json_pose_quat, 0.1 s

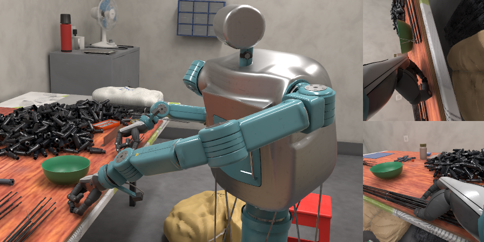R 330 -417 20, 45 49 -75, 74 -67 0, 15, tips 15 24 124, 16 61 124, 6 46 62. L 655 -116 2, 70 -4 -71, 5 100 0, 6, tips 17 -31 106, 18 -60 108, 6 -44 68. Camera 1037 902 553, -57 -78 -26, -81 58 4
{"right": {"position": [0.330, -0.417, 0.020], "rotation": [0.143, -0.856, -0.378, -0.324], "gripper": 0.015, "thumb": [0.015, 0.024, 0.124], "index": [0.016, 0.061, 0.124], "middle": [0.006, 0.046, 0.062]}, "left": {"position": [0.655, -0.116, 0.002], "rotation": [0.381, 0.024, 0.924, -0.010], "gripper": 0.006, "thumb": [0.017, -0.031, 0.106], "index": [0.018, -0.060, 0.108], "middle": [0.006, -0.044, 0.068]}}

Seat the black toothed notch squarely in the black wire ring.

{"right": {"position": [0.329, -0.417, 0.016], "rotation": [0.146, -0.856, -0.372, -0.328], "gripper": 0.001, "thumb": [0.017, 0.037, 0.121], "index": [0.017, 0.057, 0.123], "middle": [0.006, 0.045, 0.062]}, "left": {"position": [0.656, -0.116, 0.004], "gripper": 0.002, "thumb": [0.017, -0.033, 0.105], "index": [0.019, -0.056, 0.106], "middle": [0.006, -0.044, 0.066]}}
